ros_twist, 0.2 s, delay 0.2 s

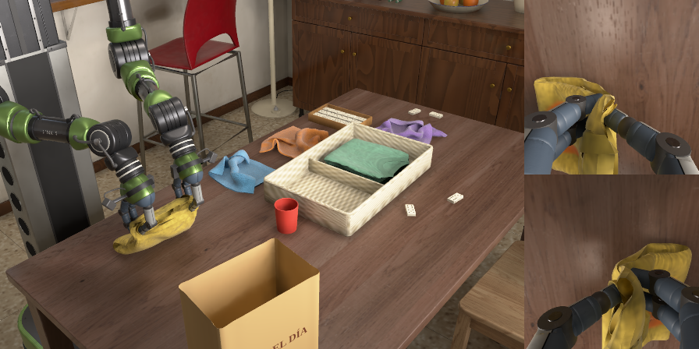R 480 -73 106, -4 0 -100, -100 -5 4, 2, tips 0 5 140, 12 23 145, -12 26 145. L 495 67 107, -3 1 -100, 98 -19 -4, 0, tips 0 0 142, 12 -14 147, -12 -20 144. Base. Camera 1406 -639 864, -59 63 -51, 74 67 -4

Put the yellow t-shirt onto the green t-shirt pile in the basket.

right_twist: {linear: {x: 0.006, y: 0.000, z: 0.120}, angular: {x: -0.01, y: -0.04, z: 0.12}}
right_gripper: {position: 0.000}
right_thumb: {thumb_x: 0.000, thumb_y: 0.000, thumb_z: 0.000}
right_index: {index_x: 0.000, index_y: 0.000, index_z: 0.000}
right_middle: {middle_x: 0.000, middle_y: 0.000, middle_z: 0.000}
left_twist: {linear: {x: 0.001, y: 0.011, z: 0.120}, angular: {x: 0.02, y: -0.03, z: 0.08}}
left_gripper: {position: 0.000}
left_thumb: {thumb_x: 0.000, thumb_y: 0.000, thumb_z: 0.000}
left_index: {index_x: 0.000, index_y: 0.000, index_z: 0.000}
left_middle: {middle_x: 0.000, middle_y: 0.000, middle_z: 0.000}
cmd_vel: {linear: {x: 0.000, y: 0.000}, angular: {z: 0.00}}
